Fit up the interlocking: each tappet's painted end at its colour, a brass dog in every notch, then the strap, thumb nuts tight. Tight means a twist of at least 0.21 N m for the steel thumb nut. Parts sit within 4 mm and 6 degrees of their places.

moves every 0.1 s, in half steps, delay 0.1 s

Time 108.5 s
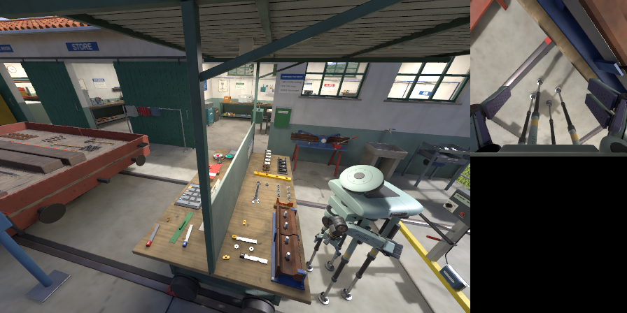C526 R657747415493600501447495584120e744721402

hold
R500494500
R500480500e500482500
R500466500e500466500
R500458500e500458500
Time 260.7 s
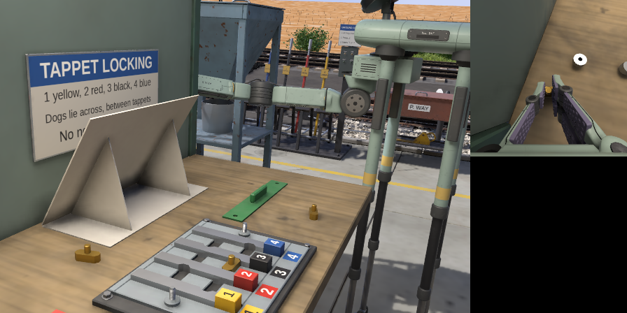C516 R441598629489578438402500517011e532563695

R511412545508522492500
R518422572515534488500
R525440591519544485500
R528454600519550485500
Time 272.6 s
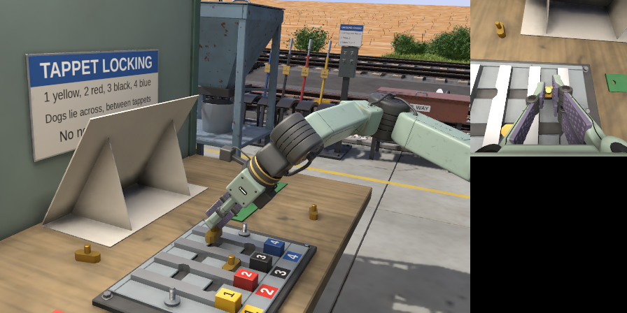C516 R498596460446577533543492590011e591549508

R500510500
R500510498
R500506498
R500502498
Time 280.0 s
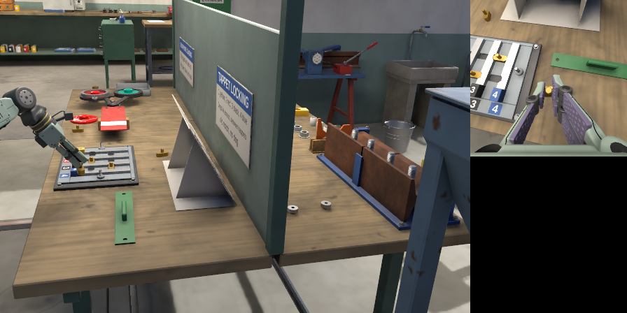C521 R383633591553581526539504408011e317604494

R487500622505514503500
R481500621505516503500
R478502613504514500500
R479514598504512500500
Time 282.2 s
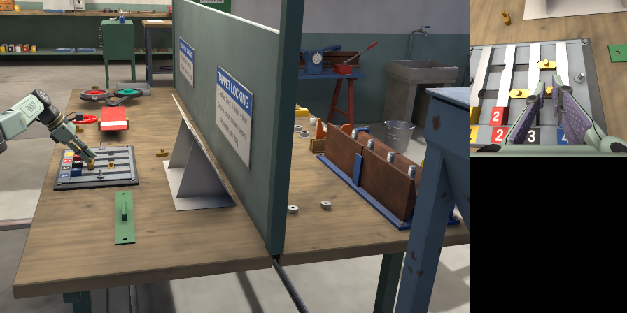C521 R377647629556580521524509403011e345597526

R498510499
R498510499
R498508499
R501504498
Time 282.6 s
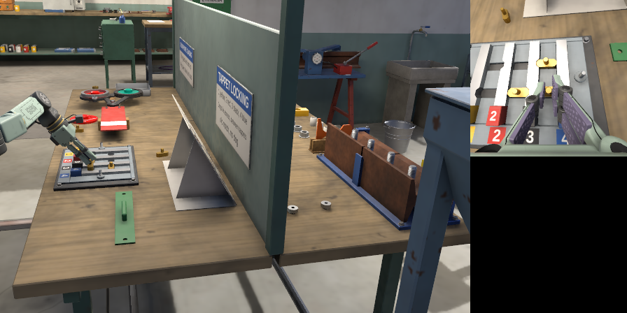C521 R377649629556580521524509403011e345599525

R502502496
R501502498
R500504500496500498500
R498506504492500498500
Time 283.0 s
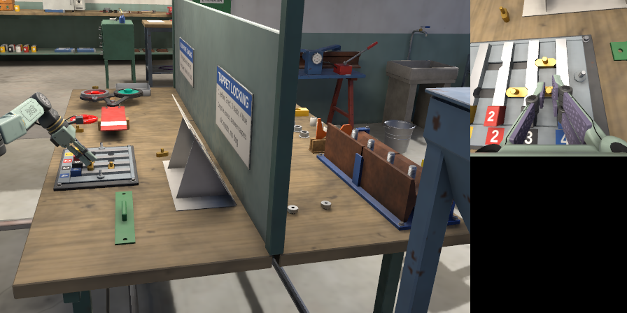C521 R377650629556580521524508403011e345599526

R498508504490500498500
R498510504490500498500
R498510504492500498500
R499508502
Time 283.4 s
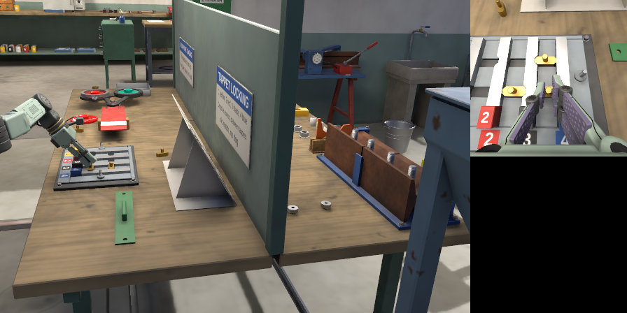C521 R377652630557580515524501403011e347597530

R499508502
hold
hold
R500504500500500500510
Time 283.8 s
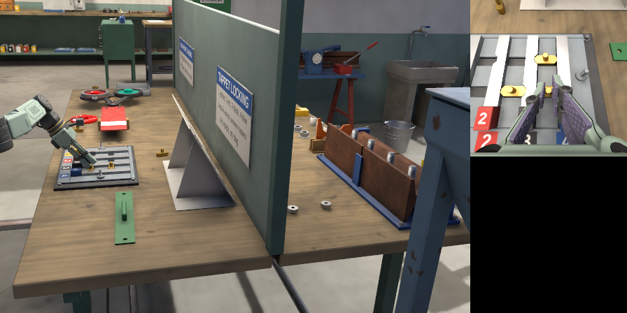C521 R377653630558580515524500403011e347597531

hold
hold
hold
hold
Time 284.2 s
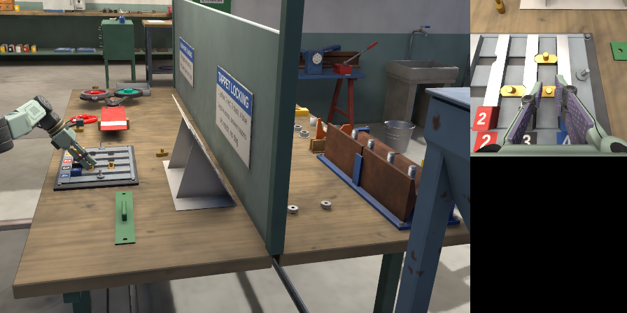C521 R377653630558580515524500403022e347597531

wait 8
R500480500
R498458504500498500500
R491442520498492504500
R482438543496484505500
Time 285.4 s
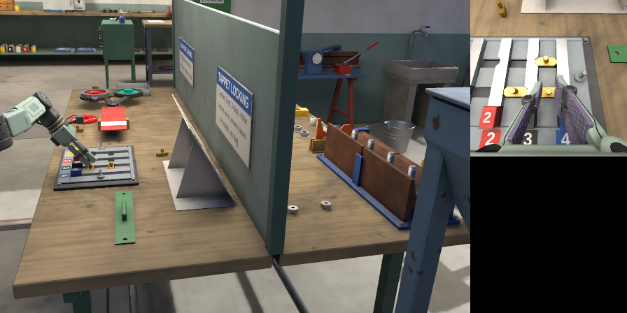C521 R377647630557580515526500403022e347594531

R471452572494474508500
R463474593493468510526
R458488604493464510500
R457494608494462508500
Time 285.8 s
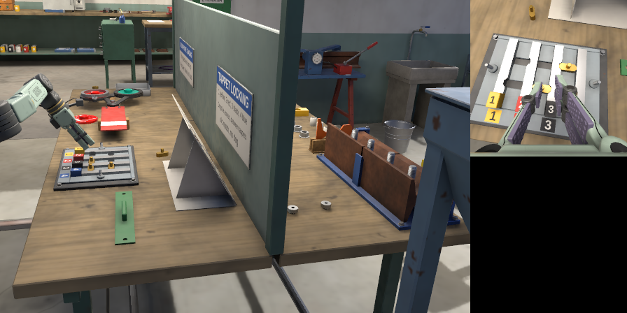C521 R370638647548585522545498411024e351590546

R457498606497460507500
R457500608498458508500
R456502610499458506500
R456502610502458505500
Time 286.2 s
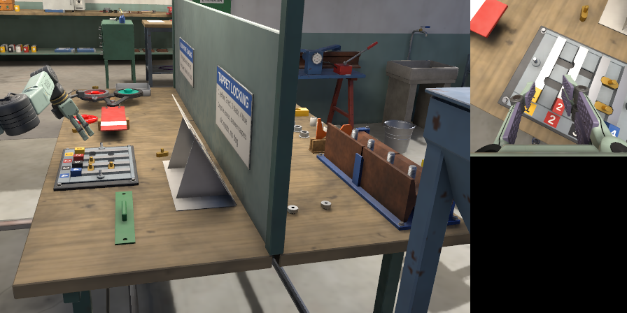C521 R360638671534588532570499428048e355592565

R456500610505460504500
R455500611505458504500e501530582
R456500610505458503500e496530584
R456500610508458502500e492528580
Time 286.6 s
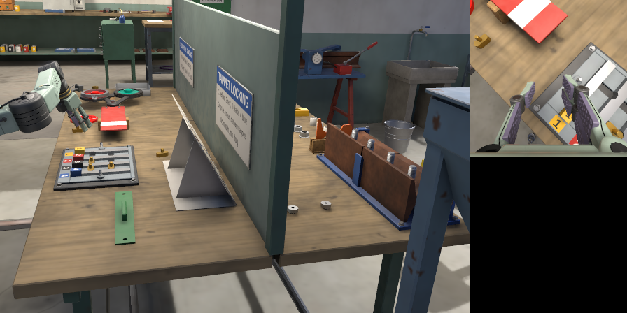C521 R351638695519589542588503453048e355597584

R456498610510460498500e486528582
R456500610512460499500e482530582
R457500608512460497500
R460502605514462498500
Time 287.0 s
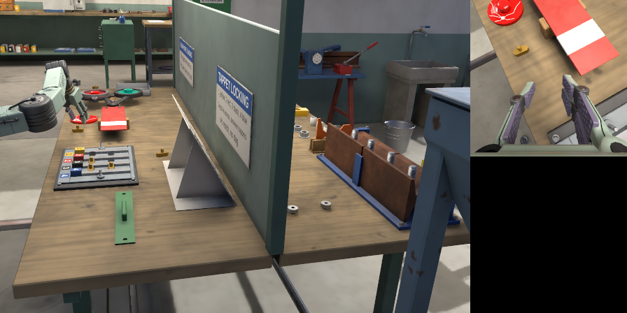C521 R341638719505586551598505483048e350603602

R463504598515466496500
R464508591515470496500
R468512582515472496500
R473520571513476495500
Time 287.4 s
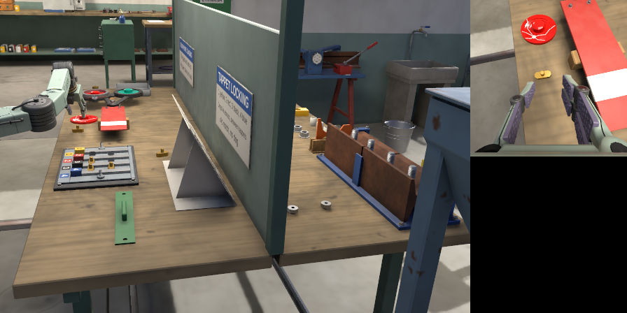C521 R332639740492581559600503509048e343608618

R484524548511484496500
R491526529507492499500
R499516511
hold
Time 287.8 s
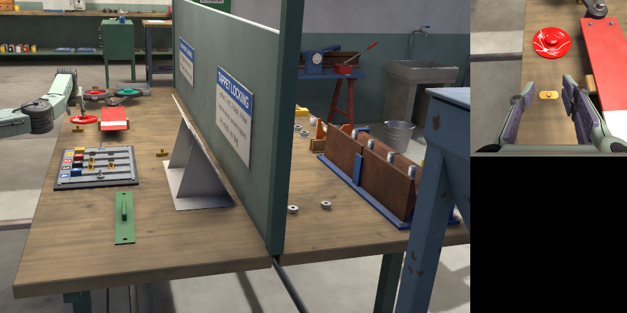C521 R328644750487577562598500520048e340612623

R501500498501500498500
hold
R500504500500500500480
R503516499
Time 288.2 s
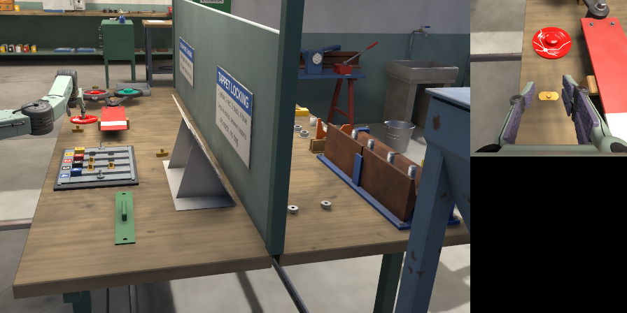C521 R328644750488577563598500520047e340613622

R503532499
R501540498
R501540498
R501534498
